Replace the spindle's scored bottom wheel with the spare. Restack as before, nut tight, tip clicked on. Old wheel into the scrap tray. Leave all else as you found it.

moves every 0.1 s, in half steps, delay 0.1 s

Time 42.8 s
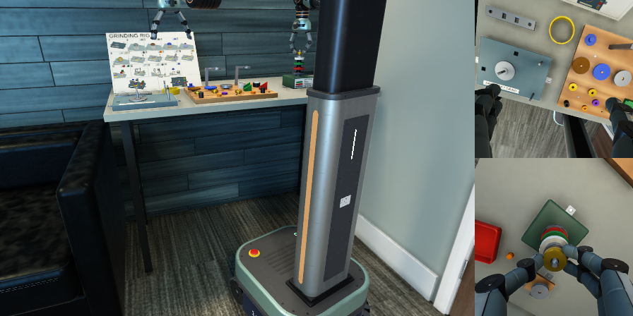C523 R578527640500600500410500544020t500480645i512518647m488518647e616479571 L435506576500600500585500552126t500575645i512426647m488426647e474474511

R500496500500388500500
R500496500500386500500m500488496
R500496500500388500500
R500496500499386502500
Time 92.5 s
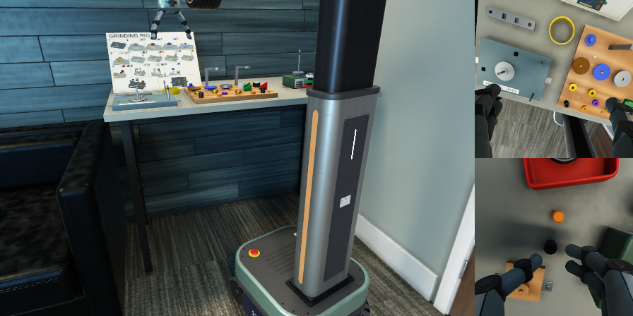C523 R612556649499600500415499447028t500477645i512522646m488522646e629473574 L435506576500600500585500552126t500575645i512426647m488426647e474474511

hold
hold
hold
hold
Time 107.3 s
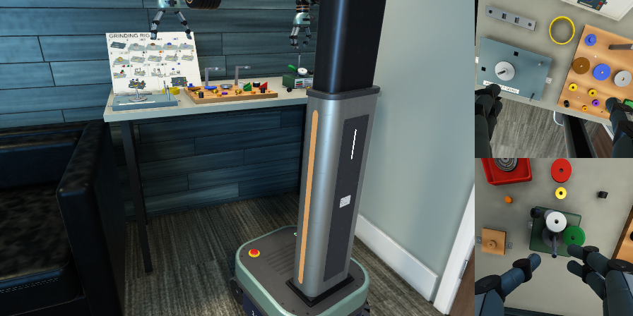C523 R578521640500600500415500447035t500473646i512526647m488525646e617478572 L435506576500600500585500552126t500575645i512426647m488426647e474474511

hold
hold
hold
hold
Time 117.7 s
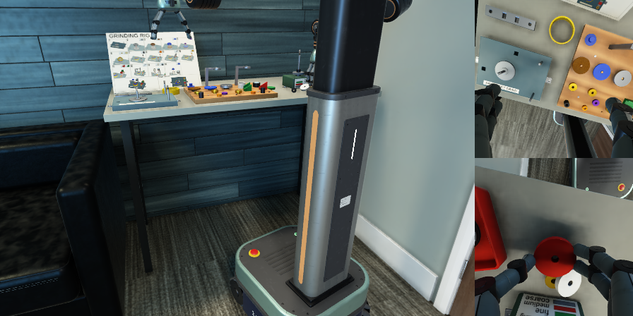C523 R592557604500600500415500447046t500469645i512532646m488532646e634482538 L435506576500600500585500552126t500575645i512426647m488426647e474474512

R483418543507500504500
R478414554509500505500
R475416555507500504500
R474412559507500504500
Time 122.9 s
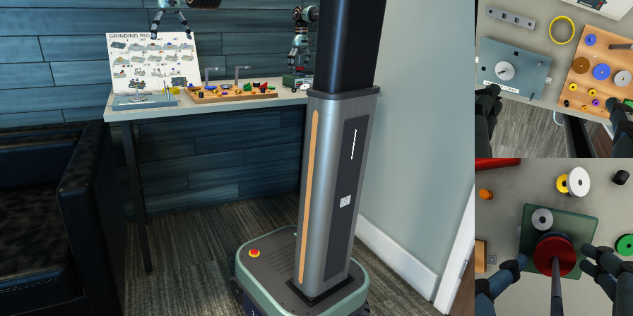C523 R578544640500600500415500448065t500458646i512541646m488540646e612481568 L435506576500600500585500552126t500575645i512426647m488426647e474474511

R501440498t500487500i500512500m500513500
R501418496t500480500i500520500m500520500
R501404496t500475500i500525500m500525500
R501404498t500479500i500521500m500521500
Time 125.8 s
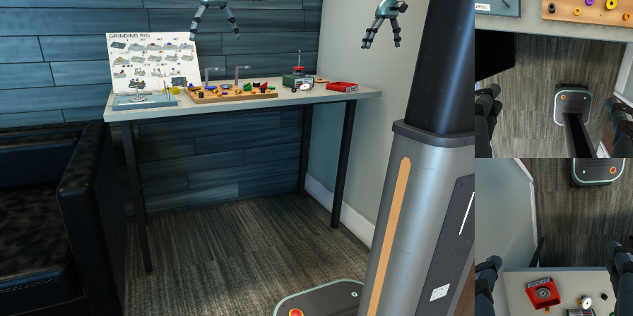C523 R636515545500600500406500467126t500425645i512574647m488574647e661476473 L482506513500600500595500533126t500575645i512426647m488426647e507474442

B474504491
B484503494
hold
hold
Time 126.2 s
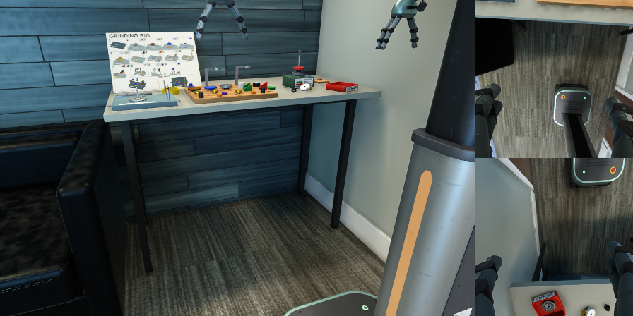C523 R642515532500600500405500470126t500425645i512574647m488574647e665476459 L488506504500600500595500530126t500575645i512426647m488426647e510474433

hold
hold
hold
hold
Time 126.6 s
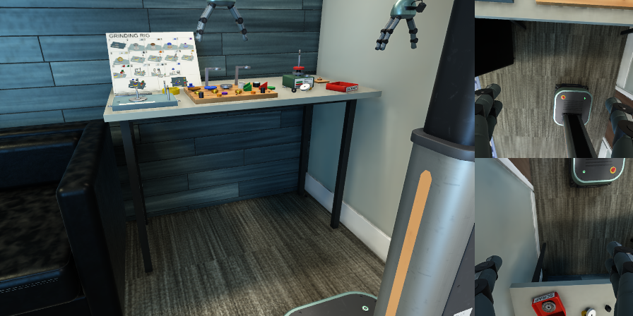C523 R642516534500600500405500470126t500425645i512574647m488574647e665476459 L487506505500600500595500530126t500575645i512426647m488426647e510474433

hold
hold
hold
hold
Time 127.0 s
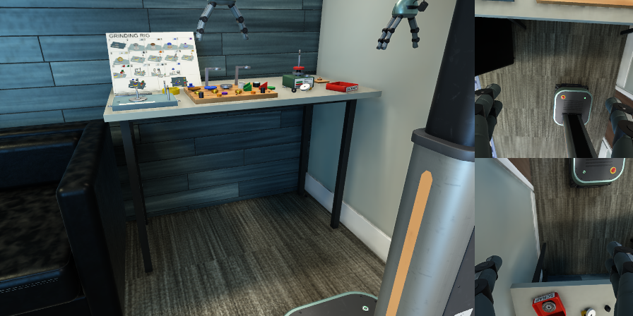C523 R643515532500600500405500470126t500425645i512574647m488574647e665476458 L488506504500600500595500530126t500575645i512426647m488426647e510474432

hold
R501500496 L499500496
R502506494e498510501 L500506494e499508502
R499514496e497518503 L501514496e499516502
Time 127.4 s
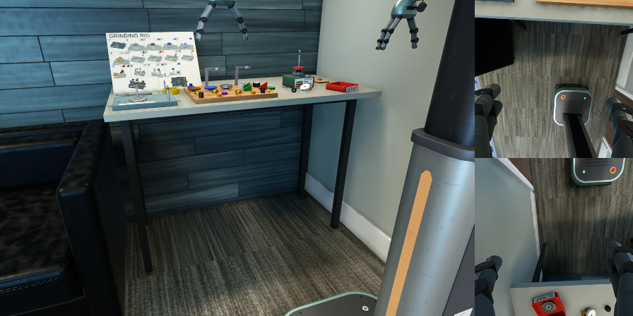C523 R642516533500600500405500470126t500425645i512574647m488574647e665476458 L487506505500600500595500530126t500575645i512426647m488426647e510474432

R499520498e497526503 L501522498e499522504
R498526499e497528503 L500526500e499526504
R501534498e497536503 L499534498e499534502
R501538498e497540503 L499540498e499538502
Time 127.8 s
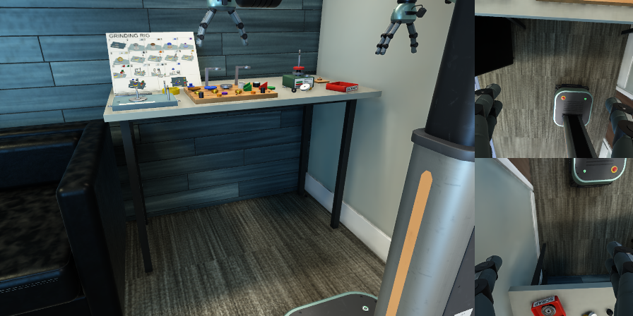C523 R642520532500600500405500470126t500425645i512574647m488574647e665481458 L488511504500600500595500530126t500575645i512426647m488426647e510479433

R501544496e496544501 L499546496e500542500
R499548496e494544500 L501548496e500542500
R499546498e494544500 L501546496e500542500
R499542498e495542503 L499542498e499540502
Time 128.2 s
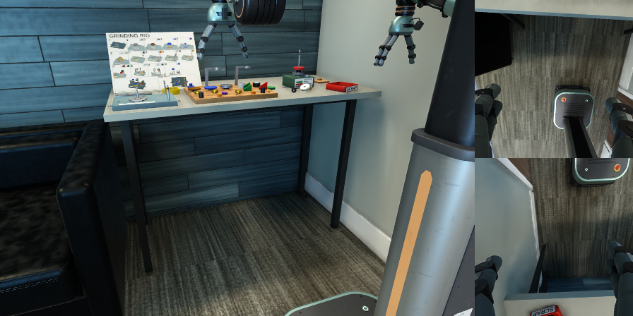C523 R642531532500600500405500470126t500425645i512574647m488574647e665490458 L488521504500600500595500530126t500575645i512426647m488426647e510488432

R499540498e497542503 L499542498e499540504
R501538498e497540503 L499538498e499538504
R501538498e497540503 L501538498e499538504
R501538498e497540503 L501538498e499538502
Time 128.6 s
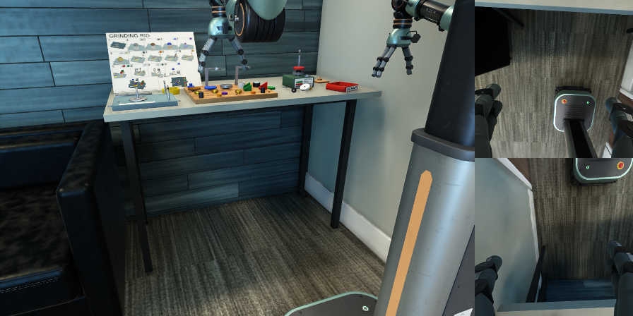C523 R642540532500600500405500470126t500425645i512574647m488574647e665499458 L488530504500600500595500530126t500575645i512426647m488426647e510497432

R499536498e497540503 L501538498e499538502
R499534498e497540503 L499536498e499538504
R499538498e497542503 L499538498e499540502
R501540498e498542501 L499538498e499540502
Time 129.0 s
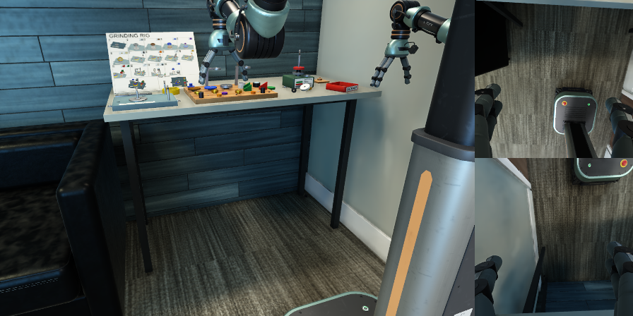C523 R642548532500600500405500470126t500425645i512574647m488574647e665508458 L488539504500600500595500530126t500575645i512426647m488426647e510506432

R501540498e498542501 L501540498e499540502
R501540496e498544501 L501542498e499542502
R499542498e498544501 L501544496e499542502
R499540498e495542503 L499540498e499540502
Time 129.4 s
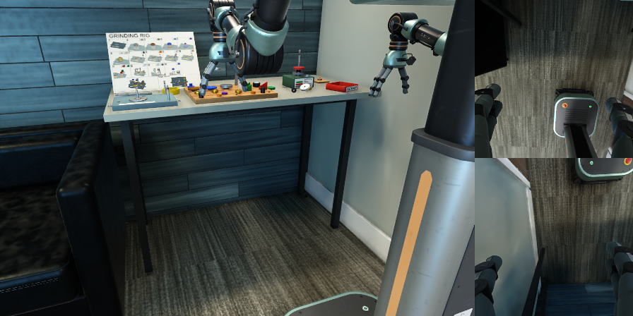C523 R642558532500600500405500470126t500425645i512574647m488574647e665517458 L488548504500600500595500530126t500575645i512426647m488426647e510515432

R499540498e497542503 L499538498e499540502
R501538498e497542503 L499538498e499540504
R501538498e497542503 L501538498e499540502
R501540498e498542501 L501542498e499542502
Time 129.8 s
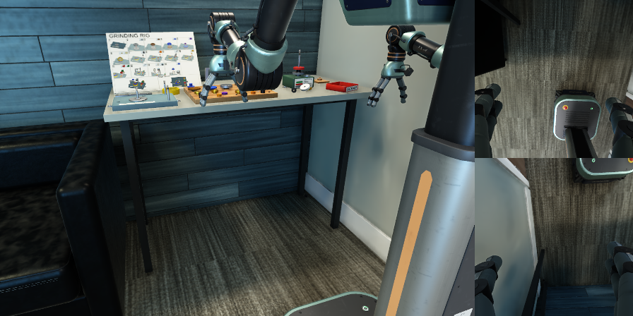C523 R642567532500600500405500470126t500425645i512574647m488574647e665526458 L488557504500600500595500530126t500575645i512426647m488426647e510524432

R499540498e498542501 L501542498e499542502
R499538498e497542503 L499540498e499540502
R501540498e498542501 L499542498e499542502
R501540498e498542501 L499540498e499542502
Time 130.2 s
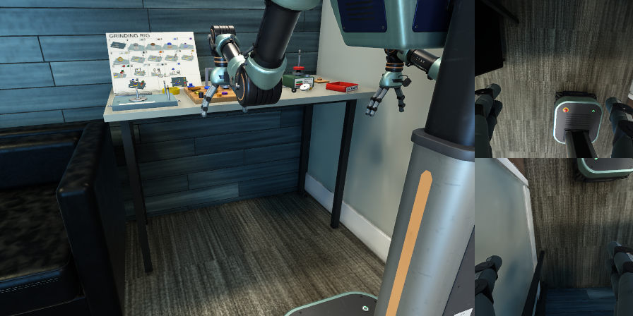C523 R642576532500600500405500470126t500425645i512574647m488574647e665535458 L488566504500600500595500530126t500575645i512426647m488426647e510533432

R501540498e498542501 L501540498e499540502
R499542498e496544501 L501542498e499542502
R499542498e496544501 L501544498e499542502
R501538498e497542503 L499538498e499540502
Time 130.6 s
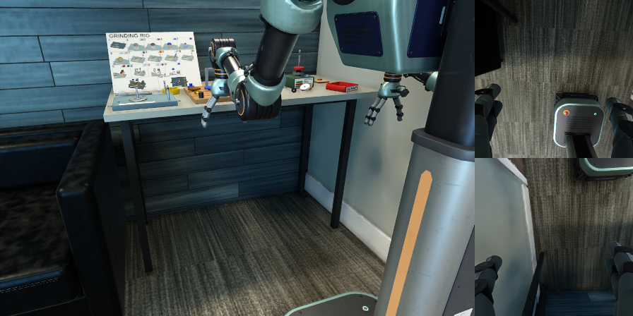C523 R642585532500600500405500470126t500425645i512574647m488574647e665545458 L488576504500600500595500530126t500575645i512426647m488426647e510542432

R501540498e498542501 L499538498e499540502
R501538498e498542501 L501538498e499540502
R499540498e498542501 L501542498e499540502
R499538498e497540503 L501538498e499540502
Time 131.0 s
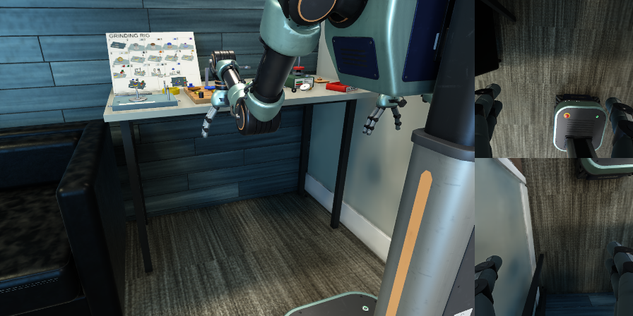C523 R642594532500600500405500470126t500425645i512574647m488574647e665554458 L488585504500600500595500530126t500575645i512426647m488426647e510551432

R499538498e497540503 L499538498e499540502
R501538498e497542503 L499540498e499540502
R501540498e498542501 L501542498e499540502
R501540498e498542501 L501540498e499540502
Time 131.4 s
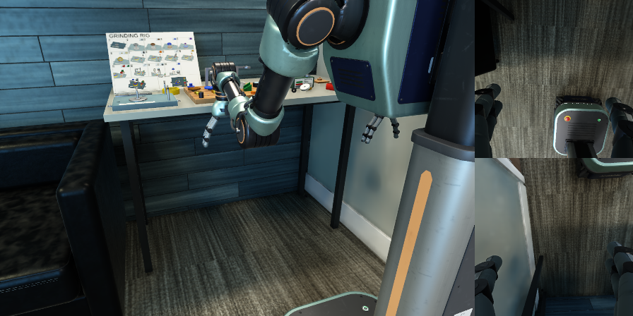C523 R642603532500600500405500470126t500425645i512574647m488574647e665563458 L488593504500600500595500530126t500575645i512426647m488426647e510560432

R501538498e497540503 L501538498e499540502
R501534498e499540504 L499534498e499540504
R498528499e498540506 L499528498e498538506
R498520499e498532506 L501520498e498530506
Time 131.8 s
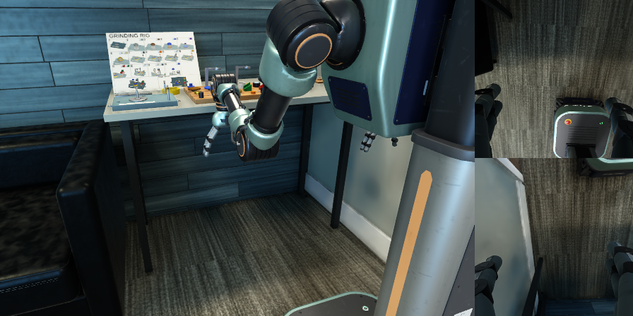C523 R643612532500600500405500470126t500425645i512574647m488574647e665571458 L488602504500600500595500530126t500575645i512426647m488426647e510569432

R501514498e499520504 L501514498e499518504
R501508498e498508501 L500508500e499508502
hold
L499502498
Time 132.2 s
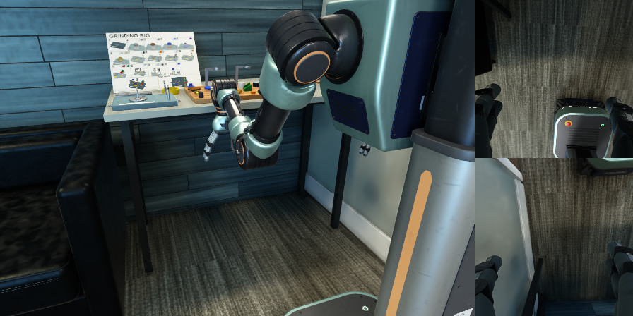C523 R642615532500600500405500470126t500425645i512574647m488574647e665576458 L488605504500600500595500530126t500575645i512426647m488426647e510574433

hold
hold
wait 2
R501502498 L501504498
R501508498e498512501 L501510498e499510502
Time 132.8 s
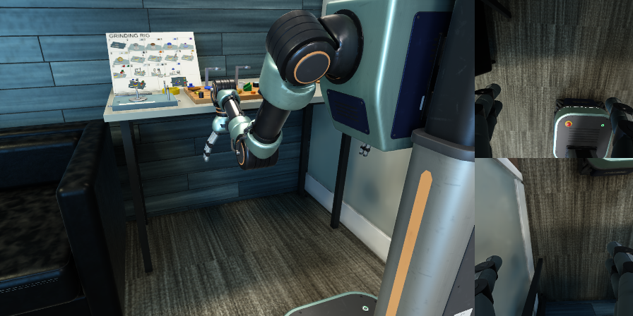C523 R642615532500600500405500470126t500425645i512574647m488574647e665576458 L488606504500600500595500530126t500575645i512426647m488426647e510574433

R501516498e498520501 L501516498e499518502
R499522498e498526501 L500522500e499524502
R501528498e498530501 L500528500e499528502
R501536498e498538501 L501536498e499536502
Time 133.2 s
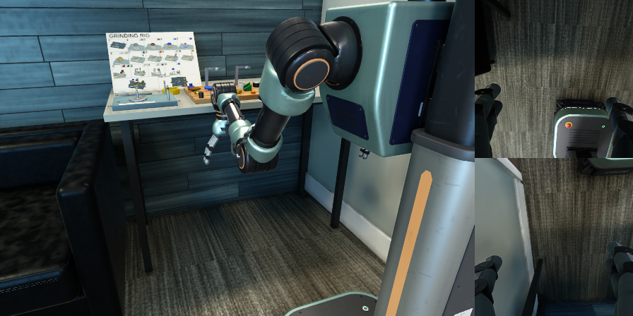C523 R642619532500600500405500470126t500425645i512574647m488574647e665580458 L488609504500600500595500530126t500575645i512426647m488426647e510578433

R501540498e498542501 L499540498e499540502
R498546499e496544501 L499546498e500544500
R498550499e494544498 L499552498e501544498
R501544498e496544501 L501546498e500542500
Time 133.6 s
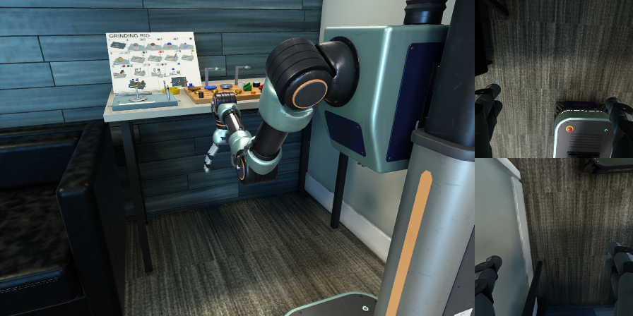C523 R642628532500600500405500470126t500425645i512574647m488574647e665588458 L488618504500600500595500530126t500575645i512426647m488426647e510586432

R501540498e498542501 L501540498e499542502
R501542498e498542501 L501540498e499542502
R499542498e498542501 L501542498e500542500
R499540498e498542501 L501542498e499542502
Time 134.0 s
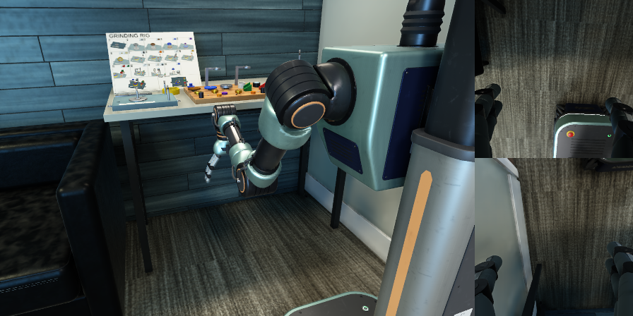C523 R642638532500600500405500470126t500425645i512574647m488574647e665598458 L488628504500600500595500530126t500575645i512426647m488426647e510595432

R501538498e498542501 L500538500e499540502
R500538500e498540501 L498538499e499538502
R500538500e498540501 L499538498e499540502
R501536498e498542501 L501538498e499540502
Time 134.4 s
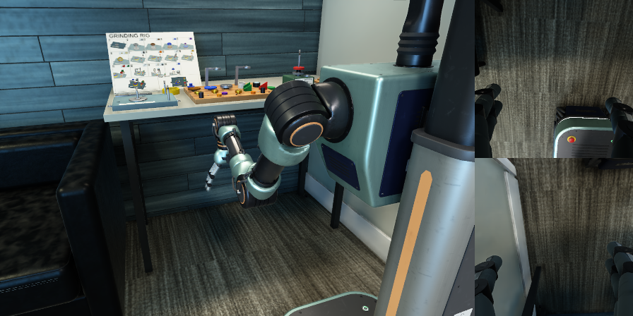C523 R642647532500600500405500470126t500425645i512574647m488574647e665607458 L488637504500600500595500530126t500575645i512426647m488426647e510604432

R501538498e498542501 L501540498e499540502
R501540498e498542501 L501540498e499540502
R498540499e498542501 L499540498e499540502
R498536499e498540501 L498536499e499540502
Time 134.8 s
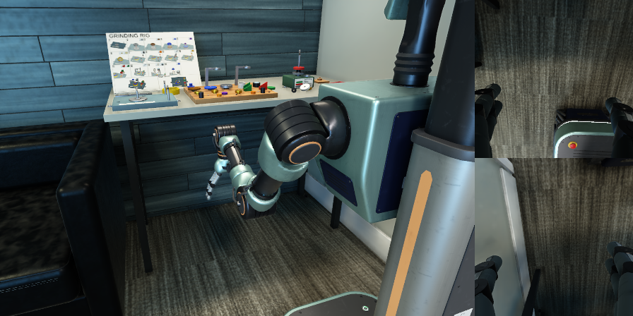C523 R642656532500600500405500470126t500425645i512574647m488574647e665616458 L488647504500600500595500530126t500575645i512426647m488426647e510613432

R501540498e498542501 L500540500e499540502
R501540498e498542501 L501542498e500542500
R501540498e498542501 L501540498e500542500
R500540500e498542501 L501540498e500542500
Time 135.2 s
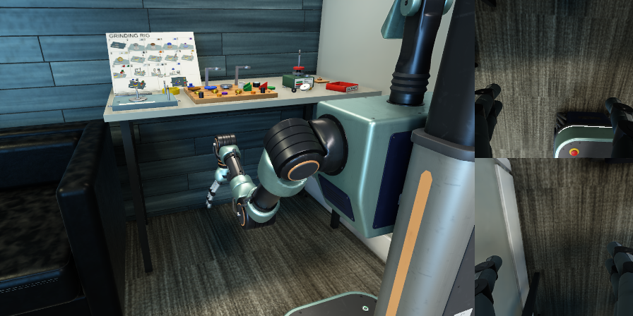C523 R642665532500600500405500470126t500425645i512574647m488574647e664625458 L488656504500600500595500530126t500575645i512426647m488426647e510622432

R500540500e498542501 L500542500e499542502
R501538498e498542501 L500540500e499542502
R499540498e498542501 L500540500e499540502
R501540498e498542501 L501540498e500542500
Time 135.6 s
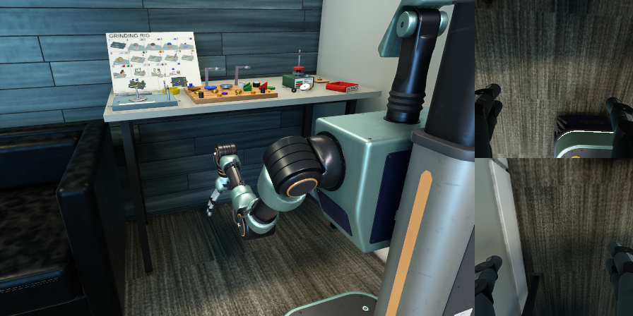C523 R642674532500600500405500470126t500425645i512574647m488574647e664634458 L488665504500600500595500530126t500575645i512426647m488426647e510631432

R500538500e498542501 L499538498e500542500
R500540500e498542501 L499540498e500542500
R498538499e498542501 L500538500e499540502
R501538498e498542501 L501540498e499540502
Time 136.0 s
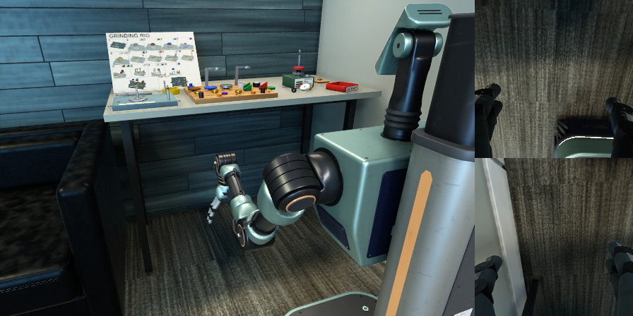C523 R642683532500600500405500470126t500425645i512574647m488574647e664643458 L487673504500600500595500530126t500575645i512426647m488426647e510640432

R501540498e499542502 L501540498e500542500
R501540498e498542499 L501540498e500542500
R500538500e498542501 L500538500e499540502
R500540500e498542501 L500540500e499542502
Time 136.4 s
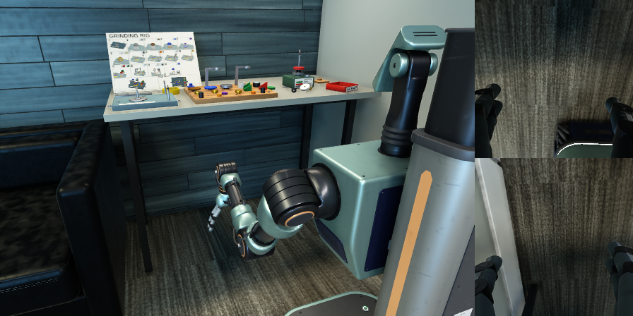C523 R642692532500600500405500470126t500425645i512574647m488574647e665652458 L488682504500600500595500530126t500575645i512426647m488426647e510649432

R500542500e498544501 L500542500e499542502
R499542498e498544499 L501542498e500542500
R499542498e498544499 L499542498e500542500
R500538500e498542501 L498540499e500540500
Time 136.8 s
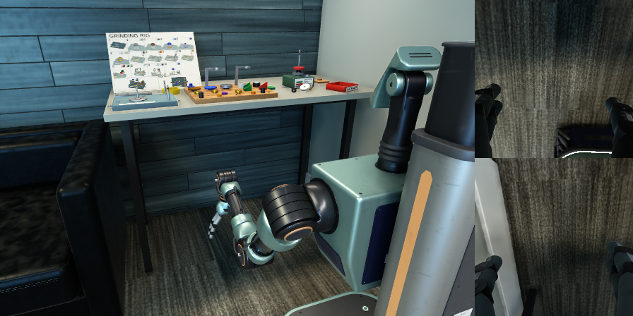C523 R642701532500600500405500470126t500425645i512574647m488574647e664661458 L488692504500600500595500530126t500575645i512426647m488426647e510659432

R500540500e499542502 L500542500e499542502
R500536500e499542502 L500538500e499540502
R501532498e501540502 L501534498e499540502
R501526498e501538504 L501526498e499538504
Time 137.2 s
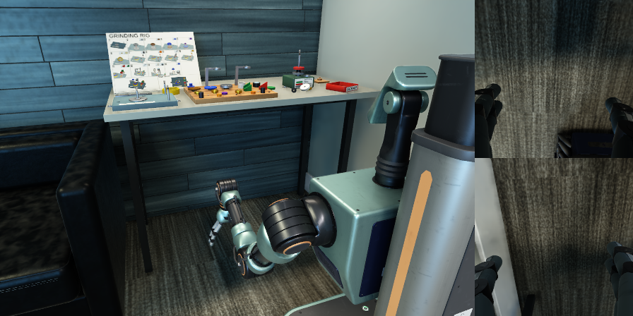C523 R642710532500600500405500470126t500425645i512574647m488574647e664670458 L488701504500600500595500530126t500575645i512426647m488426647e510667432

R500520500e499530502 L500520500e499528504
R500514500e498518501 L500514500e499516502
Re498508501 Le500506500
hold
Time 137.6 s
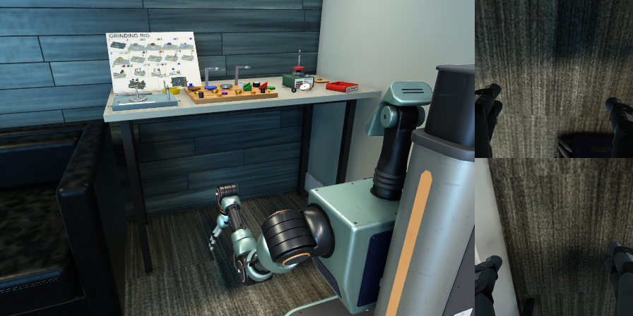C523 R642715532500600500405500470126t500425645i512574647m488574647e665676459 L488705504500600500595500530126t500575645i512426647m488426647e510674433

hold
R500500500 L500502500
R500508500e498510499 L500510500e500508500
R501522498e498524499 L501522498e500524500
R499538498e498538499 L499538498e500538500
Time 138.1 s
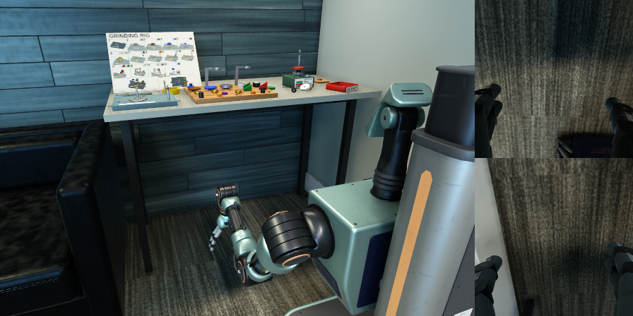C523 R642716532500600500405500470126t500425645i512574647m488574647e665677459 L488706504500600500595500530126t500575645i512426647m488426647e510675433

R498548499e496544499 L498548499e501544498
R500550500e496546499 L500552500e501544498
R500546500e498544499 L501546498e500544500
R500542500e498544499 L501542498e500542500
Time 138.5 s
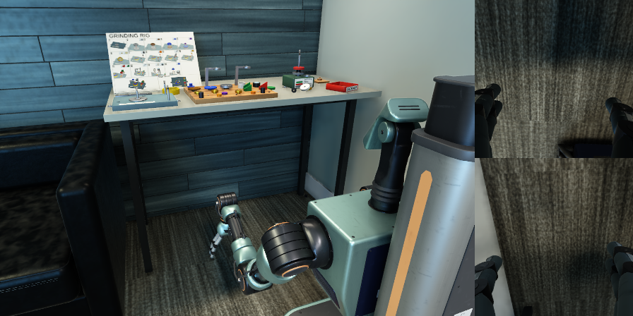C523 R642726532500600500405500470126t500425645i512574647m488574647e664686458 L487716504500600500595500530126t500575645i512426647m488426647e510683432

R500540500e500542500 L500540500e500542500
R501536498e500542500 L500538500e499540502
R501526498e501538502 L500526500e499538504
Re501522504 Le499522504
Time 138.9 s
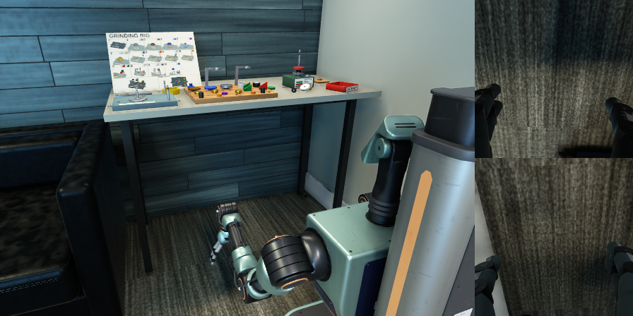C523 R642735532500600500405500470126t500425645i512574647m488574647e664695458 L488726504500600500595500530126t500575645i512426647m488426647e510692432

hold
hold
hold
hold
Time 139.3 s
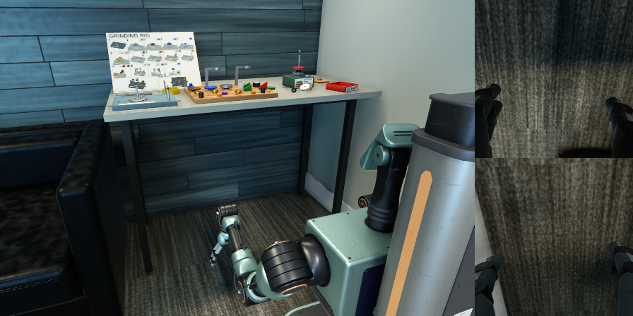C523 R642736532500600500405500470126t500425645i512574647m488574647e665697459 L488727504500600500595500530126t500575645i512426647m488426647e510695433

R498506508510504503500t500505501i500496500m500496500
R495512515520510504500t500513501i500488500m500488500
R494516519524514505500t500512500
R492516520525514506500t500510499i500490499m500490499
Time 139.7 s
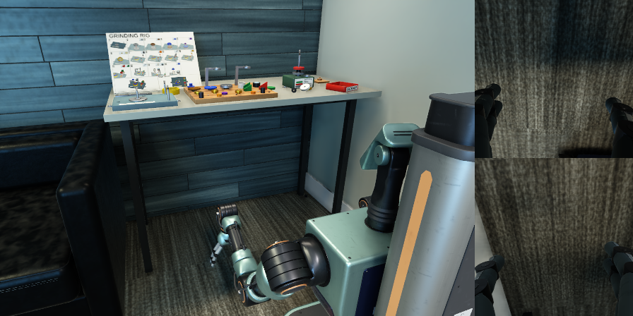C523 R642738534498600507404500473121t500430646i512569647m488569647e666698456 L488727504500600500595500530126t500575645i512426647m488426647e510695433

R492514520524512505500t500506499i500490499m500490499
R492512519522512504500t500505500i500489500m500489500
R497506510513506504500t500505500i500488500m500489500
R499502502t500506500i500488500m500488500
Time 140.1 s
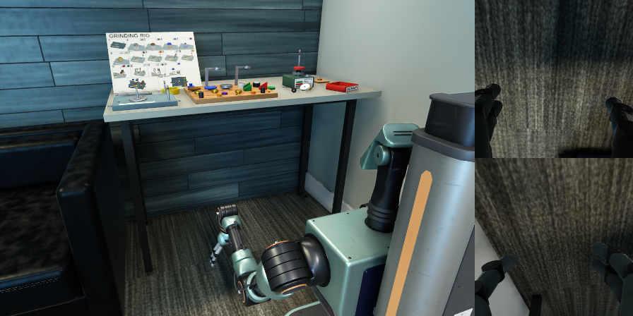C523 R640741539496597524402501483096t500441646i512555646m488555647e667700451 L488727504500600500595500530126t500575645i512426647m488426647e510695433

Rt500507500i500488500m500489500
Rt500508500i500488500m500488500
Rt500509500i500488500m500488500
Rt500509500i500488500m500488500
